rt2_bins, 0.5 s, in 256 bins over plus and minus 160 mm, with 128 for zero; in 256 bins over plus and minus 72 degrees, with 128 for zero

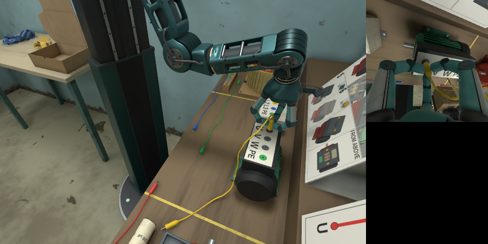R 437 166 934, 4 -16 -99, 17 -97 16, 15, tips 0 -14 133, 14 8 135, -14 8 135. Base. Camera 627 -317 1355, -59 47 -65, 65 76 -5

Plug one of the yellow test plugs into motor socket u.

0 128 127 128 136 130 120 246 128 130 131 124 125 129 132 126 128 128 128 128
